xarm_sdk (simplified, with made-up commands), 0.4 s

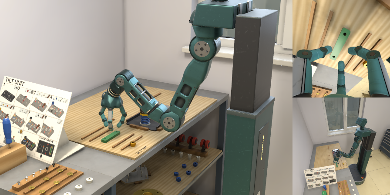R 485 59 853, 0 0 -100, -100 7 0, 44, tips 0 -35 151, 24 14 151, -24 14 151. Base. Camera -611 1579 1629, 49 -81 -33, -86 -52 0
arm.set_servo_cartesian([484.5, 59.5, 853.1, -179.9, 0.1, -94.3])
arm.set_gripper_position(251)
arm.move_thumb(0.0, -34.9, 151.4)
arm.move_index(24.0, 13.9, 150.7)
arm.move_middle(-23.9, 13.8, 150.8)
base.move(0.0, 0.0, 0.0)

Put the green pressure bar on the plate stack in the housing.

arm.set_servo_cartesian([487.0, 59.6, 819.2, -180.3, -0.2, -94.2])
arm.set_gripper_position(305)
arm.move_thumb(0.0, -34.9, 152.4)
arm.move_index(30.0, 17.9, 152.7)
arm.move_middle(-30.0, 17.8, 152.8)
base.move(0.1, 0.0, 0.0)
